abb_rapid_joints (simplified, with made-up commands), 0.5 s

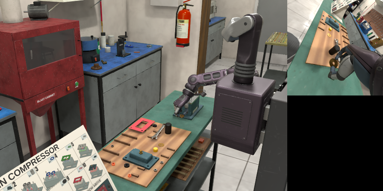R joints 64 76 -83 91 120 -54 -72, 432 -323 78, 0 -1 -100, 34 94 -1, 14, tips 14 20 91, 15 57 92, 5 37 54, -8 35 49, -18 35 44. Torso joints 734. Base. Camera -192 895 775, 54 -75 -39, -81 -58 0
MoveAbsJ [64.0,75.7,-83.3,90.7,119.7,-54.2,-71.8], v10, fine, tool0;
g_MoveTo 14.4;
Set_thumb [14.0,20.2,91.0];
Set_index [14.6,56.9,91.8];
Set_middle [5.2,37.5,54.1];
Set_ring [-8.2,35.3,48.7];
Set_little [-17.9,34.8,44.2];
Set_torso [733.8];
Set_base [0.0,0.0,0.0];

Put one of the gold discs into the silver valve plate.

MoveAbsJ [65.9,79.5,-79.8,81.5,120.3,-53.6,-61.2], v200, fine, tool0;
g_MoveTo 0.0;
Set_thumb [14.9,24.0,89.7];
Set_index [14.8,52.8,89.5];
Set_middle [5.2,37.8,54.2];
Set_ring [-8.3,34.7,49.2];
Set_little [-17.0,34.0,44.7];
Set_base [0.0,-0.2,0.0];
